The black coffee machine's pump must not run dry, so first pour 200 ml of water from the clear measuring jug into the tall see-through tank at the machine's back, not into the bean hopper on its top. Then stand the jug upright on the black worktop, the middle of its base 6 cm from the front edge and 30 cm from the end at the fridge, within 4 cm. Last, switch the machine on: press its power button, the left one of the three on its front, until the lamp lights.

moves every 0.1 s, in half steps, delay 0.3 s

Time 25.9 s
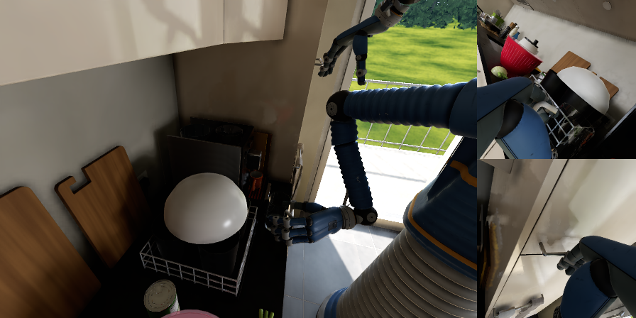C532 R607542488500600500447500585154t526483696i537667699m507668700r478668694e730439474 L546657404418528550555513583111t526494698i537357700m507357700r478356694e595559438

L503442499
L503418499
L503402499
L503390499
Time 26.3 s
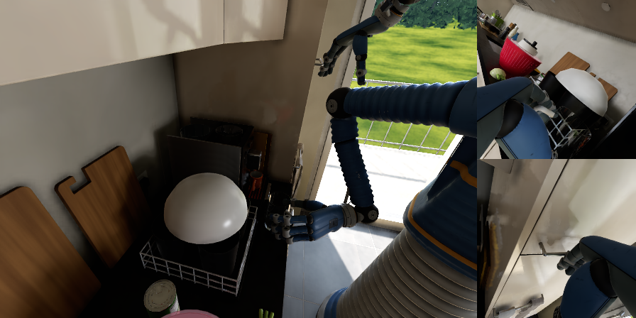C532 R607542488500600500447500585154t526483696i537667699m507668700r478668694e730439474 L546652404418528550555513582111t526494698i537357700m507357700r478356694e594554439

L501386503
L498386510502498501500
L492390525503498499500
L482402549506494496500
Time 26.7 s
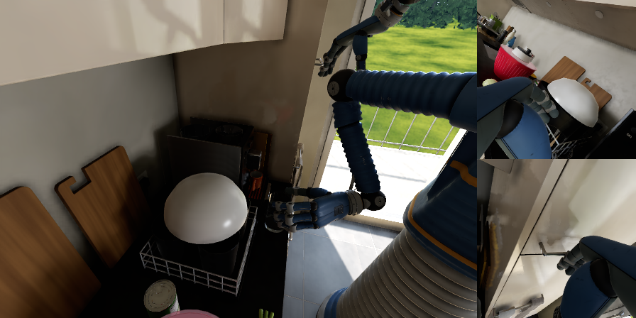C532 R607542488500600500447500585154t526483696i537667699m507668700r478668694e730439474 L546634404418529550555513582111t526494698i537357700m507357700r478356694e592537441

L472416573507492494500
L468430590508490490500
L467440592508490490500
L471450583508494490500
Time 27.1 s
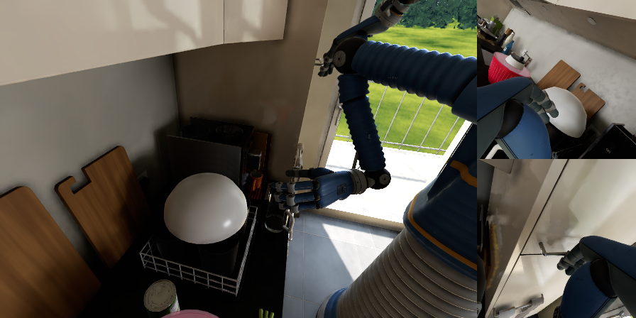C532 R607542488500600500447500585154t526483696i537667699m507668700r478668694e730439474 L543617411418531548553509584111t526494698i537357700m507357700r478356694e590512439

L477460566506496491500
L484470545505498493500
L492480529
hold
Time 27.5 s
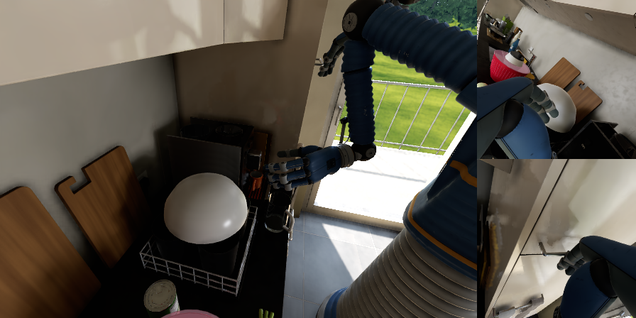C532 R607542488500600500447500585154t526483696i537667699m507668700r478668694e730439474 L537609426417535544548502588111t526494698i537357700m507357700r478356694e588490431

L502492505
hold
L503496499
hold
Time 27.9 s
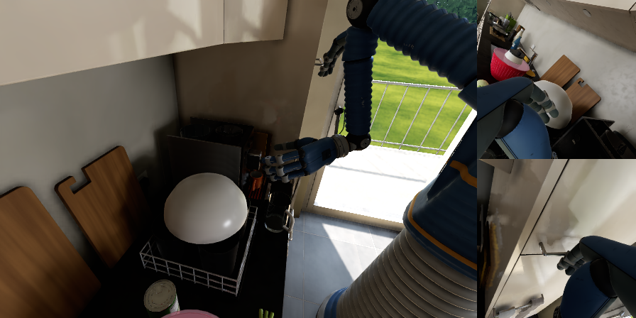C532 R607542488500600500447500585154t526483696i537667699m507668700r478668694e730439474 L536607430418536544547500588111t526494698i537357700m507357700r478356694e588486429

hold
hold
hold
Lt502498500i500499499
